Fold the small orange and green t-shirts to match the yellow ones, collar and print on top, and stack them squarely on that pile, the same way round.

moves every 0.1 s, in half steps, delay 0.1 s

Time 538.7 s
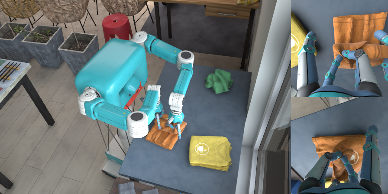C548 R476819492496600492598505519000t500500622i585500618m500512621r419500620e460746431 L505819474495600492402494482001t500517621i575500622m500503621r425500622e525762549

R477530463493500504500 L475530464493500504500
R478528467492500503500 L478528465491500505500
R481526470492500503500 L481526470492500503500
R483522476493500504500e495504491 L483522474494500502500
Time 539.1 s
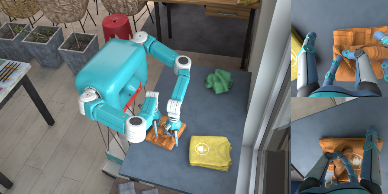C548 R471826485493599487598509519000t500500622i585500618m500512621r418500620e457749426 L501826467492599487402490482000t500517621i575500622m500503621r425500622e520767544

R487518479 L484518478494500502500
R490514484496500501500 L489512485494500502500
R492510488496500501500 L492510488496500501500
R494506494 L496506493
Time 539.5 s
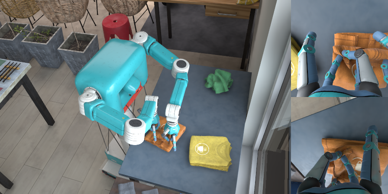C548 R469830480491598484598512518000t500500622i585500618m500512621r418500620e456750425 L498830462491598484402488483000t500517621i575500622m500503621r425500622e517770541

R497502497 L497500497
hold
hold
hold
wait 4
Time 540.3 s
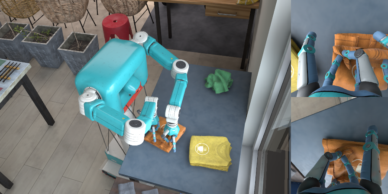C548 R468831479491598484598512518000t500500622i585500618m500512621r418500619e456751424 L498831461491598483402488483000t500517621i575500622m500503621r425500622e516771541

L498498501
R498496501 L498496501
R498486501 L499486503501500502500
R501474502499502503500 L501476504
R503466508 L504468505499502503500
R506464513499502503500 L508466510499502504500
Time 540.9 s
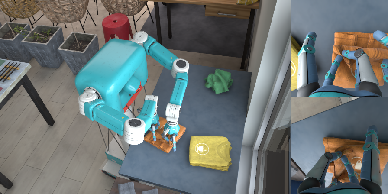C548 R469828480490598483598513517000t500500622i585500618m500512621r418500619e456749424 L498828462490598483402487483000t500517621i575500622m500503621r425500622e516770541

R511474520498502505500 L513476519498502505500
R513488525498502505500 L515488525498502505500
R513496525497502503500 L515496525497500503500
R511502520496500501500 L509502520497500503500
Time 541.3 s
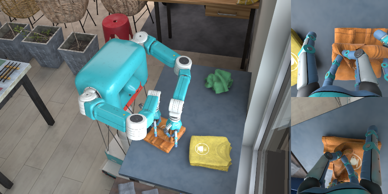C548 R471824484487597482597516516000t500500622i585500618m500512621r418500619e458747428 L501824466486597482403483484000t500517621i575500622m500503621r425500622e521768545

R503516509496500501500 L501516510
R496528501 L496528501
R492530496 L494530496
R494524494 L492524494
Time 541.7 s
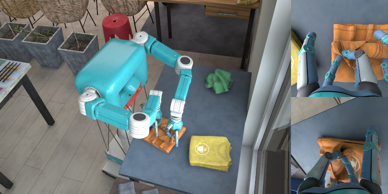C548 R472828485486597480597517516000t500500622i585500618m500512621r418500619e461749432 L501828467485597481403482484000t500517621i575500622m500503621r425500622e522771548

R495512498 L495512498
hold
hold
R498498501
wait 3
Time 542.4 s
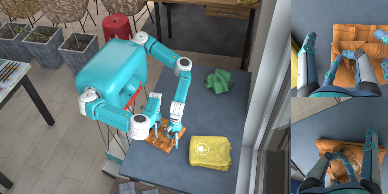C548 R471831485486597480597517516000t500500622i585500618m500512621r417500619e461752431 L501831467485597481403482484000t500517621i575500622m500503621r425500622e521773547

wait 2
R493498492 L493498492497500499500
R488500483 L486498484
R484500478 L482498479
R485500480503500501500 L485496480
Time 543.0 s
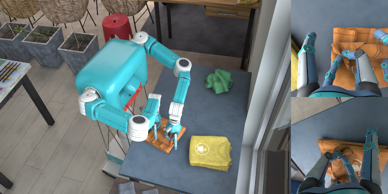C548 R470831482486597480597517516000t500500622i585500618m500512621r417500619e460751430 L499831464485597480403482485000t500517621i575500622m500503621r425500622e520773546

L492496488
R497498497500500500500 L497498497
hold
hold
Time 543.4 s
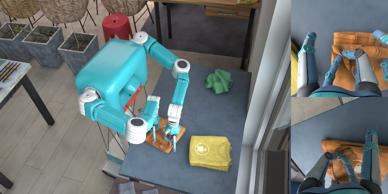C548 R468831480486597481597517516000t500500622i585500618m500512621r417500619e458751427 L498831462486597480403482485000t500517621i575500622m500503621r425500622e518772543

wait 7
Rt500523479i501500499m500466473r496500498 Lt500475484i503500499m500529468r497500498
Rt500506492i506500496m500482489r493500495 Lt500486493i511500494m500510488r489500494
Rt500486500i507500495m500502500r489500492 Lt500499500i516500490m500485500r485500492
Rt500481501i513500490m500509502 Lt500504502m500477503r485500490
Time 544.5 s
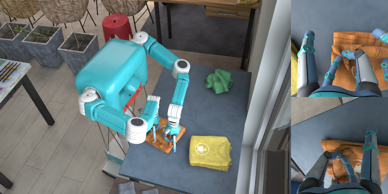C548 R468831480486597481597517516000t500497622i586500617m500510620r413500616e458751427 L498831462486597480403482485001t500516621i581500619m500501620r419500619e518772543

Rt500481502i509500492m500513504r494500495 Lt500507503i511500492m500476503r489500492
Rt500489501m500510503r496500496 Li508500494m500483503r493500494
Rt500497500m500504501 Lt500502501m500494501r494500494
Rt500501500r498500498 Lr497500497
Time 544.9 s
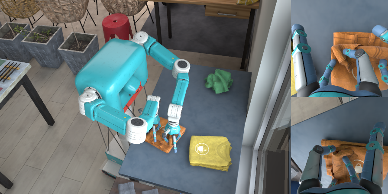C548 R468831480486597481597518516029t500478623i593500611m500521623r406500610e458751427 L498831462486597480403482485029t500521624i595500609m500479623r407500612e518772543

Lm500501500r497500497
Lr498500498
Lr498500498
hold
Lr498500498
Lr495500496
R496498499 L497498499
R494498496498500501500 L494498496
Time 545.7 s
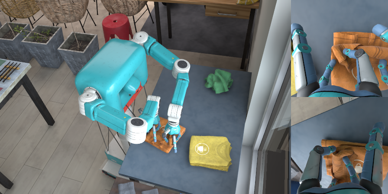C548 R468831480486597481597518516028t500479623i593500612m500521623r404500608e458751427 L498831462486597480403482485029t500521624i596500609m500479623r408500613e518772543

R490498489 L490496491
R486498484496500501500 L489496487498500501500
R483498481 L487498486
R485498480496500501500 L487500486496500501500
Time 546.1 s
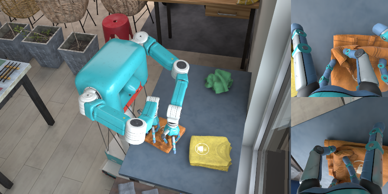C548 R467831478485597479597518515028t500479623i593500612m500521623r404500608e457751425 L496831460485597479403482485029t500521624i596500609m500479623r404500609e516772542

R485498480496500501500 L486498484
R483498482497500503500e494488494 L488498483496500501500
R483498481497500503500e491492492 L486498484497500503500
R485498480497500503500 L487500486497500503500e487504492
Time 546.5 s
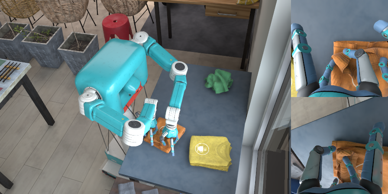C548 R463832473484596477597520515028t500479623i593500612m500521623r404500608e455750423 L494832456484596477403481485029t500521624i596500609m500479623r404500609e513773539

R483500481496500501500 L487500486497500503500e489510493
R483500481494500502500 L487500486497500503500
R488496483496500501500 L489496487496500501500
R490500489499500503500 L489498491496500501500
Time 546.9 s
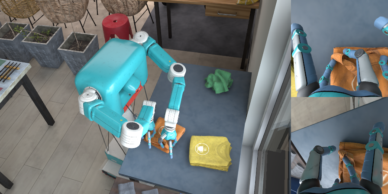C548 R460832469482595474596522514028t500479623i593500612m500521623r404500608e452749420 L491832453482595475404478486029t500521624i596500609m500479623r404500609e511774537

R494500494 L494498494
R497498499498500501500
hold
hold
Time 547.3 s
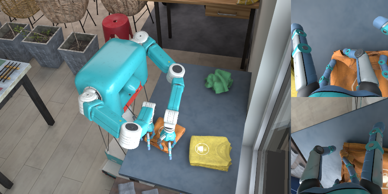C548 R459832467481595474596523514028t500479623i593500612m500521623r404500608e451749419 L490832451481595474404477486029t500521624i596500609m500479623r404500609e509774536

hold
R498498501 L498498501
R495498498 L495498498498500501500
R491498492499500503500 L492498494497500503500
R489500485497500503500 L490496491495500504500
